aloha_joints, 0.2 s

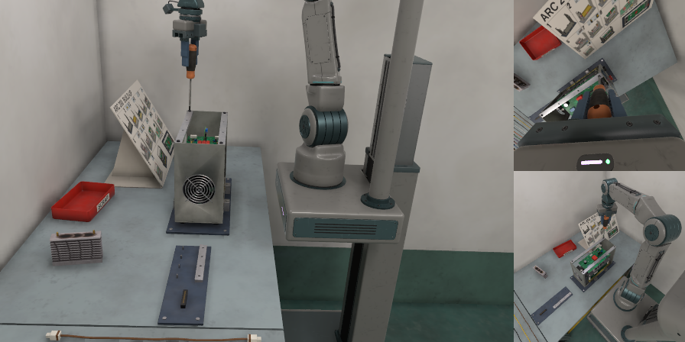R joints 74 10 55 93 -8 80 13, 451 -186 404, 1 0 -100, -51 -86 0, 33. Torso joints 504. Base. Camera 320 1250 639, -6 -92 -38, -100 4 6
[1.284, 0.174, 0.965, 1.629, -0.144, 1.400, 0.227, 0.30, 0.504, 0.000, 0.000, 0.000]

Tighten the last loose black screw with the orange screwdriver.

[1.209, 0.165, 0.878, 1.626, -0.134, 1.411, 0.650, 0.21, 0.504, 0.000, 0.000, 0.000]
